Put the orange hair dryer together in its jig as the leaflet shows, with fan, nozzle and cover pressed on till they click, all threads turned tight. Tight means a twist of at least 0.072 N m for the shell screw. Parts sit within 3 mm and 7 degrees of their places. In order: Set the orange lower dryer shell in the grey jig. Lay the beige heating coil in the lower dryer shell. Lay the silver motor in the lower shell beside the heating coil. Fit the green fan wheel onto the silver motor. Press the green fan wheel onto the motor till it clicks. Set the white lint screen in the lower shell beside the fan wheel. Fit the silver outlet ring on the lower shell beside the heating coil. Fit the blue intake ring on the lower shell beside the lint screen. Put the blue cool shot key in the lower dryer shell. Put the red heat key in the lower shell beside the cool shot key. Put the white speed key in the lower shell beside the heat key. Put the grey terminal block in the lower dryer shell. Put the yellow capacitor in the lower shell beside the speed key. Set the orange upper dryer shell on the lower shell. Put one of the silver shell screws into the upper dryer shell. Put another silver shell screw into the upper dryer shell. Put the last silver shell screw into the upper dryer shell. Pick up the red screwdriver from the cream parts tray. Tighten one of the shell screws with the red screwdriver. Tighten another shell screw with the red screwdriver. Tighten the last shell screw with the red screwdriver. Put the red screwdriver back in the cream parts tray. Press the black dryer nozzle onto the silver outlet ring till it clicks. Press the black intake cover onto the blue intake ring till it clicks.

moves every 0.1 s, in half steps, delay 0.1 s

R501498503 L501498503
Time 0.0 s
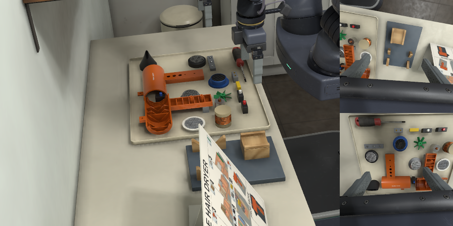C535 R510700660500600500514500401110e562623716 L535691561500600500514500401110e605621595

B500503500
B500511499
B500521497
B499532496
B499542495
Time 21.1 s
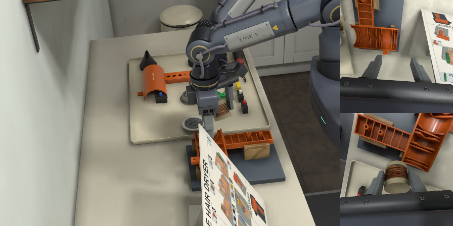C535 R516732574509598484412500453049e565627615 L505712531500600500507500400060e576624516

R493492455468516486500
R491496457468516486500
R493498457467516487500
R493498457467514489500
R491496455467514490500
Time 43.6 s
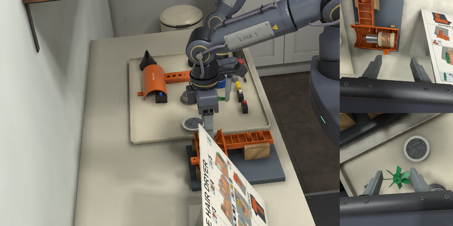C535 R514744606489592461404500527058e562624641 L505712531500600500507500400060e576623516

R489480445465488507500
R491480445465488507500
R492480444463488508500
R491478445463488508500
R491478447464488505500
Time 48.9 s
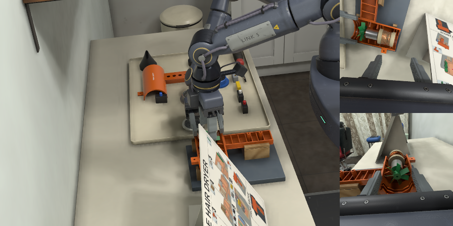C535 R506740563507514401400500493056e534675666 L505714530498600499526500403060e577623517

R502498502500500500460 L504520497499464504500
R502498502500500500466 L504520497499464504500
L505520497498464502500
L506520499498464502500
L504520497497464505500
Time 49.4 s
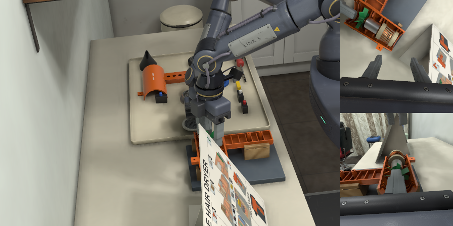C535 R506740563507514401400500493000e534675666 L506720530496600497557500418060e576623520

R502504502502500500500 L504520497497464505500
R500510502506500501500 L504520497496464503500
R500512500508500500500 L505520495496464503500
R500512500508500500500 L505520497496464503500
R502514500508500500500 L505520497496464503500
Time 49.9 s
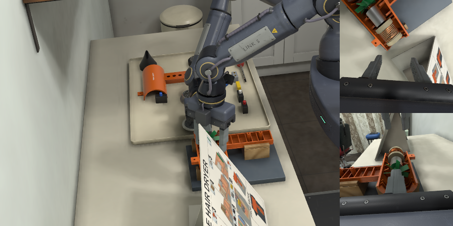C535 R506742564507518402400500493000e534675665 L506726529494600492581500442060e574623524

R502514500506500501500 L504520497496466503500
R502512500506500501500 L505520495496464501500
R500512500506500501500 L505520497496464501500
R502508498506500501500 L505520497496464501500
R503506493 L505520497496464501500
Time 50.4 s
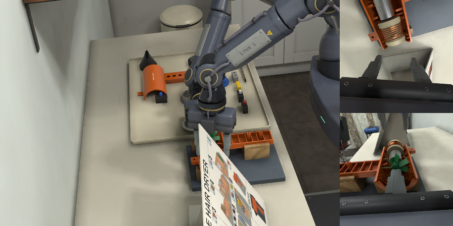C535 R506746563507524403400500493000e533674663 L507732528497599487596499472060e571624529

L505520497496464501500
L505518497496466501500
L505518497496470501500
L505518497496476501500
L504530499498486500500
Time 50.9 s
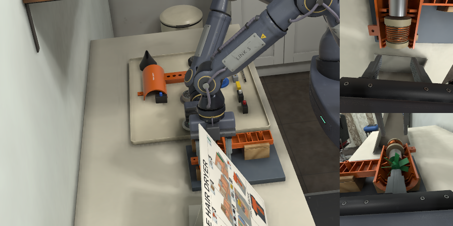C535 R506746563507525403400500493000e533674662 L508737527501599483600499502060e566627534

L502540502500494500500e476522501
L502538502500498500500
L500526502
L502512502
R502498500
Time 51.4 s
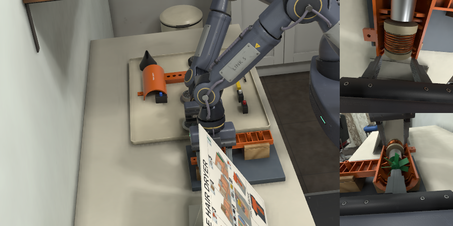C535 R506746563507525403400500493000e533674662 L508746527502598482600499507060e562631536

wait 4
L502496500
hold
hold
hold
R502498498 L503498504
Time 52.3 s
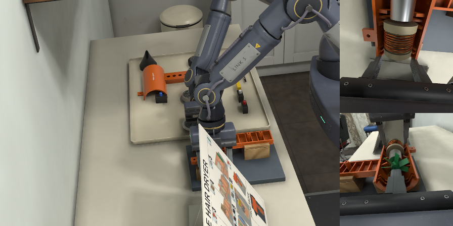C535 R506746563507525403400500493000e533674662 L508746527502598482600499507060e562631536

R503498493 L502498508
R502498489 L502498510
R504498489 L500500510
L500500512
hold
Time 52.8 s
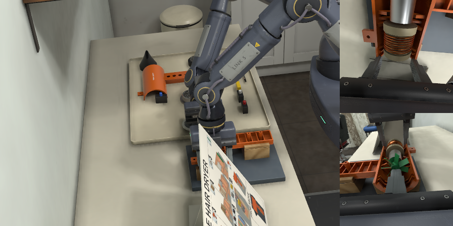C535 R506746562507525403400500493000e533674662 L508746528502598481600499507060e561631537

R504500489
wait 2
R503500487 L501500514
R505500485 L501500516
R504498481 L500500520
R504498479 L501500522
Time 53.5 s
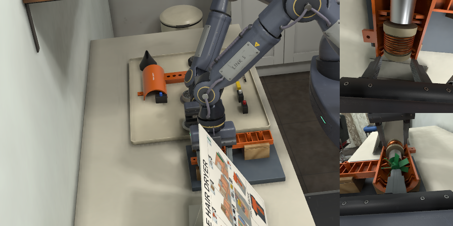C535 R506746562506525403400500493000e533674662 L508745528502598481600499507060e561631537

hold
hold
L501500522
R505500483 L500500520
R504500491 L500500512
R504500501 L501498504
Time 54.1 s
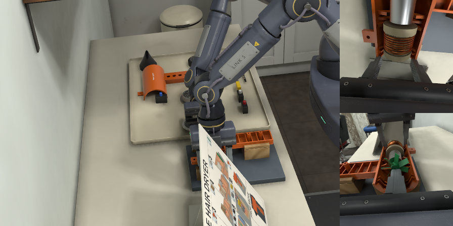C535 R506746562507525403400500493000e533674662 L508745528502598480600499507060e561631538

R502496508 L502494500
R502486512 L503486495
R502470510 L503470495
R503454504502500502500 L502458498502504500500
R501446504508500500500 L500460500502512500500
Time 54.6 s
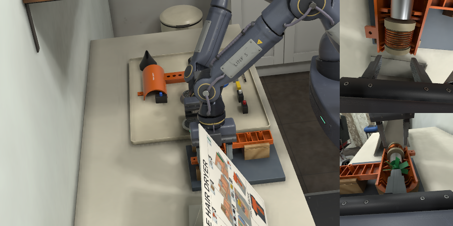C535 R506742564507525404400500493000e534671663 L508741527502598482600499507060e563629536

R500452508515500501500 L500468500502520502500
R497474513521500502500 L498474502502528502500
R495498517527500503500 L498478502504532499500
R493508524533500501500 L496478503504536499500
R493510526535498503540 L498476502504536499500
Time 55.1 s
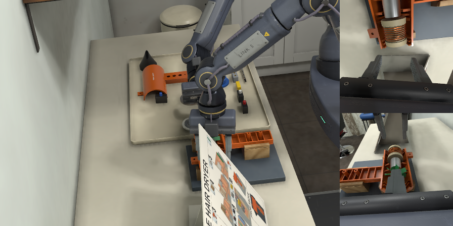C535 R505735567506543410400500493000e539655660 L508734528498599485599500484060e569625532

R493512526537498502540 L499476504504536499500
R492514528539500502540 L498478502504538499500
R492518528537500502540 L498478502504536499500
R492520530538500504540 L499478504504536497500
R492520530540500504540 L499476504504536497500
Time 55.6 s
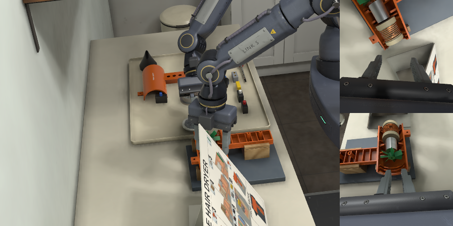C535 R502740575506571429400501493028e544643647 L507728528495599490587500451060e573623526

R494518530538500504540 L499476504504536497500
R494518530537500502534 L499476504504536497500
R492518530537500502500 L501478504504536497500
R492518530540500504500 L498478502504536497500
R494518532540500504500 L499476504504538497500
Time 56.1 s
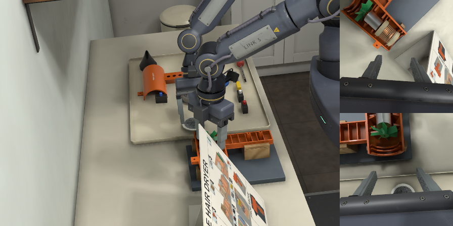C535 R500745583503591458400500493083e549637631 L506722529495600495566500425060e575623522

R492516532539500502500 L499476504502538498500
R493518534537500502500 L501478504502536498500
R492516532538500504500 L501478504501536496500
R492514532537500502500 L501476504501536496500
R494512530535500503500 L501476504501536496500
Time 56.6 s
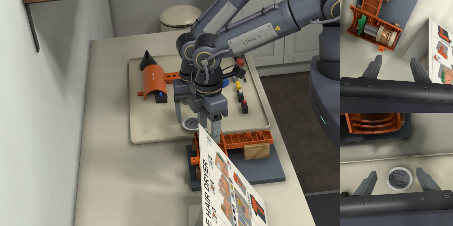C535 R497749591501600492400500493083e553638613 L506716530497600498536500407060e577623518

R496512527531500502500 L500478502501534496500
R496508519523500501500 L501480504501530496500
R497504513515500501500 L499486504502524498500
L501496504500516498500
R503500504502500502500 L502502502500510500500
